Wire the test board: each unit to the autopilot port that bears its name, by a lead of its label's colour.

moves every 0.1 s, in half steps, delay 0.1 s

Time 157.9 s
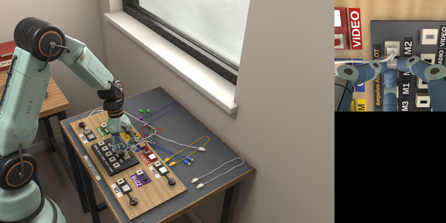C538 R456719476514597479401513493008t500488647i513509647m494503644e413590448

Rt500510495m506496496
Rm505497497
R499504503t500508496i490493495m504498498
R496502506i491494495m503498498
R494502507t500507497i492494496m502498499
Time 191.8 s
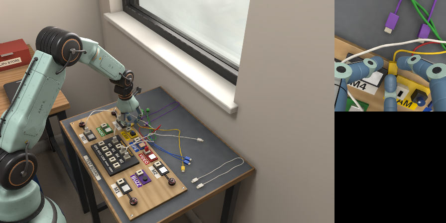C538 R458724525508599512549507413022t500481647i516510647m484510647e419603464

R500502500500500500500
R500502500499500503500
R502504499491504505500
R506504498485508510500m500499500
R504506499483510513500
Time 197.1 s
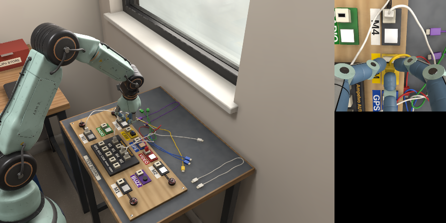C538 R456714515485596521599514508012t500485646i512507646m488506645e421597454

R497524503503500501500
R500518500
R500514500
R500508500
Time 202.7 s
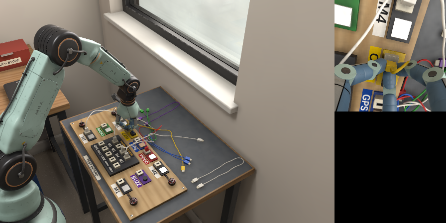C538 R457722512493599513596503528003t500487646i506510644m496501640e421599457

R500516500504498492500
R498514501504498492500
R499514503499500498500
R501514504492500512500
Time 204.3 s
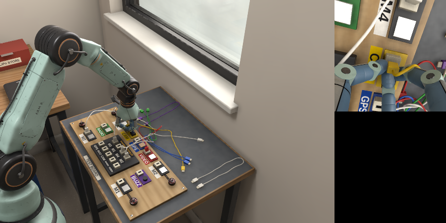C538 R457724512494599513595502531001t500489644i500510641m496499640e421600458

R505510507487500522500
R505510507487500522500t500515493i492485492
R503510503489500517500
R501510502498500501500m510499495
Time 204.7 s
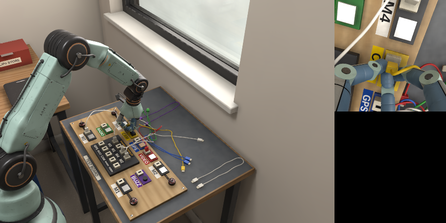C538 R457724512479598504593519530001t500488645i498509641m496498640e426605461

R499510503508500486500t500516492
hold
R501510502503500497500
Rm511498494
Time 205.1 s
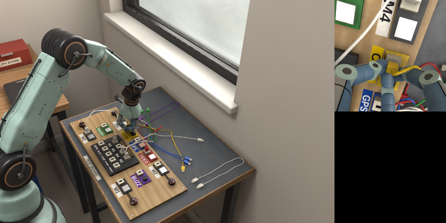C538 R457724512485599507594512531001t500488646i498509641m496498640e424603460

Ri492486492
hold
hold
R503514501505504492500t500518490i490484490m513497492
R502516499511504483500t500519489i489484489m514497491
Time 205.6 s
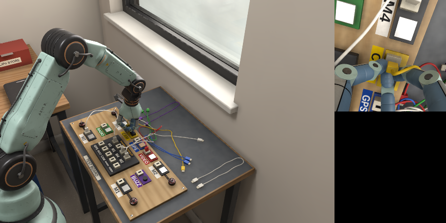C538 R457724512486599508594511531001t500488646i498509641m496497640e424603460

R502518499
hold
R506518504493502511500t500518490
R508520504485500523500
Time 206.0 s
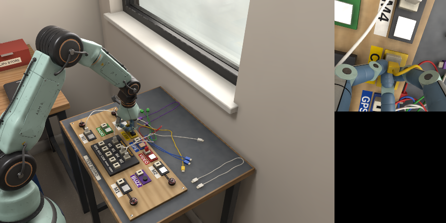C538 R457724512492599512595504530000t500489645i498509641m496498640e422600458

R508520504482500526500
R506520504484500525500
R503520503489500517500
R503520501498500505500m514498491
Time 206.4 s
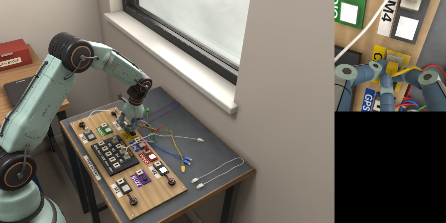C538 R457724512474597500593524528001t500489645i497508640m496496640e428607462

R500520500507500491500
R500520500516500479500
R498520501519500476500
R501522502517500477500
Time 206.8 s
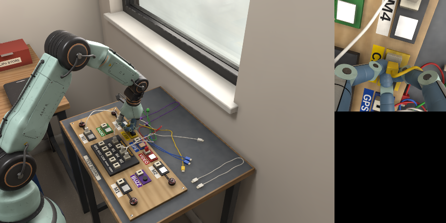C538 R457724512484599506594513530001t500489645i497508641m496496640e426605461

R503522503510500486500
R504522505502500499500
R506524504492500514500
R507526506487500522500
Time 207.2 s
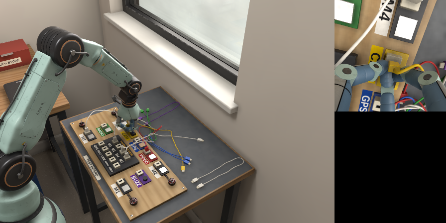C538 R457724512490599510595506531000t500490644i497508641m496497640e423601458

R506526504485500523500
R503526503490500519500
R501526502501500502500
R501524502511500489500t500520489
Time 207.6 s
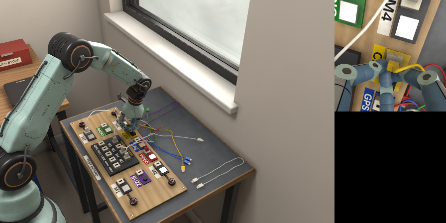C538 R457724512477597501593521529002t500488646i497507640m496495640e427607462

R499524503509500490500
R501526502
hold
hold
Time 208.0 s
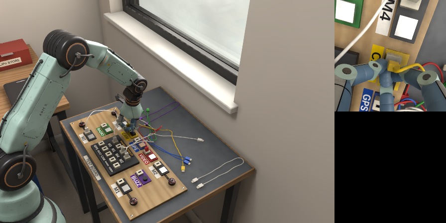C538 R457724512484599505594514530001t500488646i497507640m496496640e425604461

R502520499t500515492i495489494m510501495
R505514496t500512494i499491497m506504498
R506508493t500510496i502492499m503505500
R508502493t500508497i503493500m501506501
R510498492t500507497i504494501m499507502
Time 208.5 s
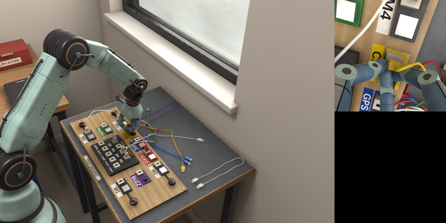C538 R457724511483598505594514530001t500488646i498508641m496496640e425604460

R512492491t500504499i506496502m496508504
R509486495t500504500i503496503m497507506
R506482498
R503488497t500505500i498498501m500503504
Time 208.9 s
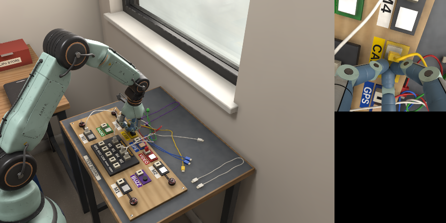C538 R459722510483598505594515530001t500490646i507505646m494501643e425603459

Rt500505500i497498500m503499501
R500500500t500503500i498499500
R500500500t500504498i494496497m505497497
R500494500500502500500t500502498i496497497m503498497
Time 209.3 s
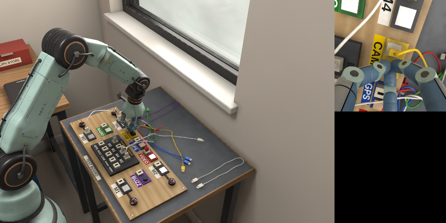C538 R460720509483598506594514530000t500492648i507504648m493504648e425602458

R498486501499504498500t500496498i503501498m497502498
R498484501498512494500t500490499i509505499m492505499
R498488501496524491500t500490500i509505500m492505500
R497490503496532489500
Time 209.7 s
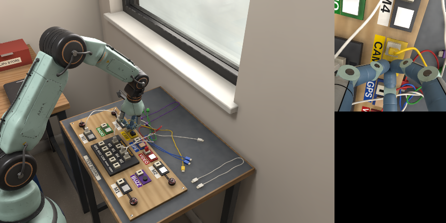C538 R460718510485599506596513526006t500488646i509505646m490505646e423600457

R497492503494536489500i504502500
R498492501492534490500
R499492503492534490500
R497492503493534492500
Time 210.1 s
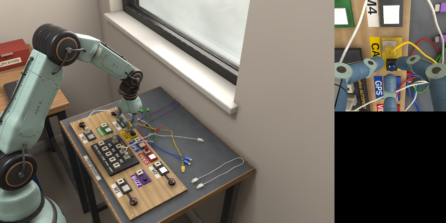C538 R459716510494600504600506500020t500482647i516509646m484509646e420598456

R497494503493534494500
R497494503496534495500
R497494503499534498500
R497494503500534500500
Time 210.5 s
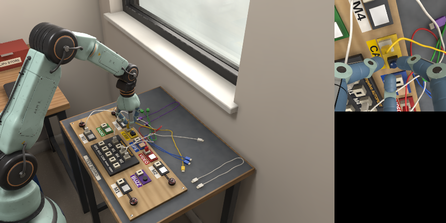C538 R459714510500600500597500474021t500481647i516509646m484509646e418597457

R497494503500534500500
R496494506500534500500
R496494506500534500500
R496496506500534500500
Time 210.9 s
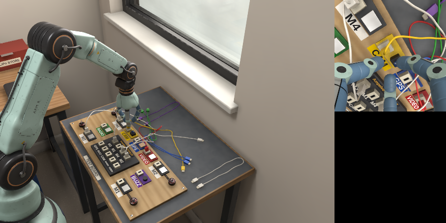C538 R458713512500600500585500447021t500481647i516509646m484509646e417597456

R495496504500534500500
R495498504500534500500
R496498506500534500500
R494500507500534500500
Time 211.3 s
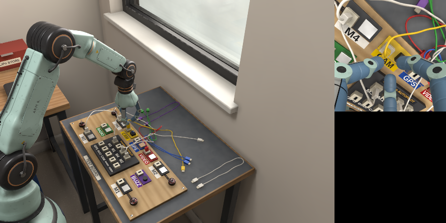C538 R457712512500600500570500429021t500481647i516509646m484509646e417596456

R494502507500534500500
R496506506500532500500
R496510506500528500500
R495514504500518500500
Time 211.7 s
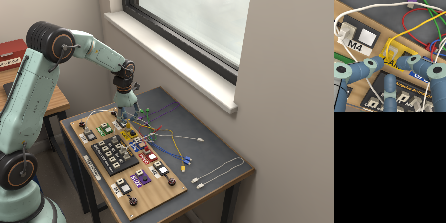C538 R456712514500600500550500413021t500481647i516509646m484509646e416597457

R497516503
R499512503
R500506500
hold
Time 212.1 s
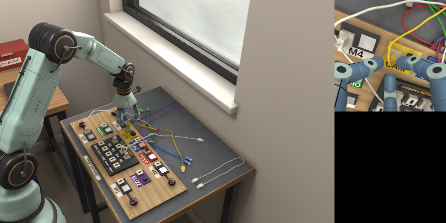C538 R455715515500600500543500410021t500481647i516509646m484509646e417598459

hold
R501502502t500503500i498499500m502499500
R503504503t500505500i496498500m504498500
R503504501t500505500
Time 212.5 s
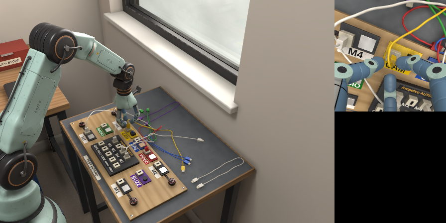C538 R456716515500600500543500410017t500484647i515508646m486508647e417599459

R500504500t500505500i496498500m504498500
Rt500505500i496498500m504498500
Rt500505500i496498500m504498500
Rt500505500i496497500m504497500
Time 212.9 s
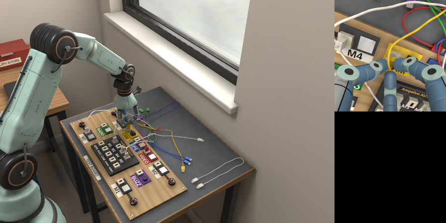C538 R456716515500600500543500410007t500490647i511506647m490506647e417599459

Rt500505500i496497500m504497500
R501502497t500505500i500500499m501500500
R501504497t500506499i500500499m500500499
R500504496t500504499i497498499m503498499
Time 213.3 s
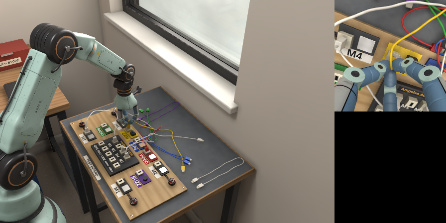C538 R456716515500600500543500410002t500494648i509506647m491505648e417599459

R500504496t500504497i493495497m507495496
R500504496t500506496i489493494m511493494
R500506496t500507496m511493494
hold
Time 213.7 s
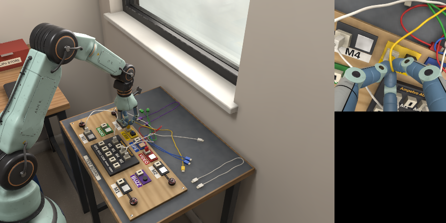C538 R456717514500600500543500410001t500495647i510505647m491505647e417599459

hold
hold
hold
R501508502t500510494i484492491m515491491
R499512503t500513493i481490489m518489488
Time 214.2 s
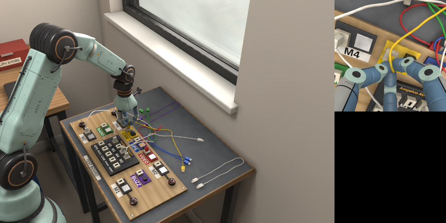C538 R456717513500600500543500410000t500496646i510505647m492505647e417598459

R499514503i481490488m519489488
R499516503t500512493
R499516503
R499516503
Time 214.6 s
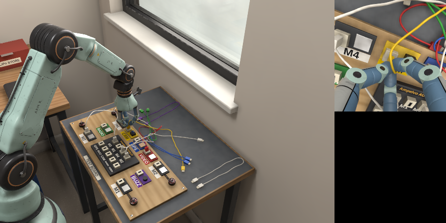C538 R456717513501600500543500410000t500497646i510504647m492505647e418599459

R499516503
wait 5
Rt500515490i477488484m523487484
R499520503i476487484m523486483
R499522503m524486483
Rt500516490i476487483
